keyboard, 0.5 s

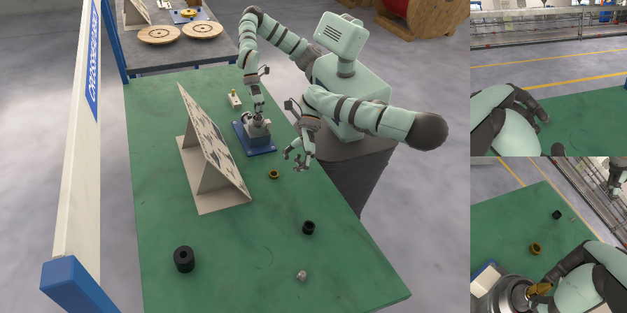R 95 694 918, 1 100 0, 27 -1 -96, 5, tips 14 25 104, 14 47 106, 5 38 52. L 161 610 567, -60 74 -28, -43 0 90, 20, tips 14 -17 90, 14 -62 91, 5 -37 62. Base. Camera 849, 1 71 70, 100 -1 0

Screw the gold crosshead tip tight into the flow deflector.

R> q16 z7 thumb -1 -12 2 index -2 13 2 middle 0 0 1
